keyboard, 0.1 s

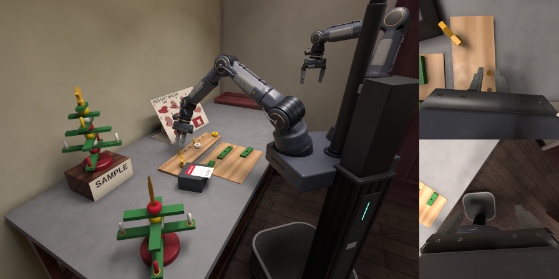R 571 280 1267, 0 100 0, 96 0 28, 110. L -174 573 1073, -25 91 -34, -81 0 59, 24. Base. Camera 656, -1 45 89, 100 1 0

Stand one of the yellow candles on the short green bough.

L> a1 f7
